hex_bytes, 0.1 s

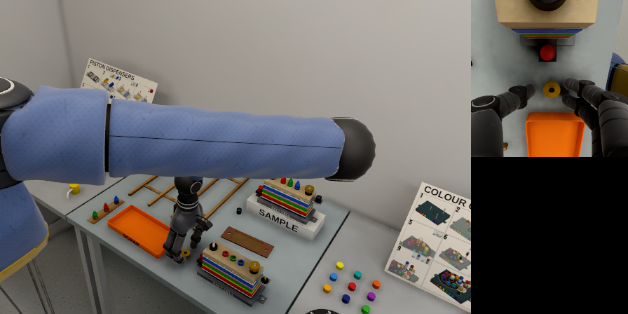R -85 919 831, -2 100 -2, -60 -2 -80, 44, tips 0 -34 176, 15 32 178, -15 32 178. Base. Camera 948, 4 56 83, 100 -7 0

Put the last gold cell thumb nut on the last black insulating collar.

7F9802804800800800B6E800800800800800800800800800800800800
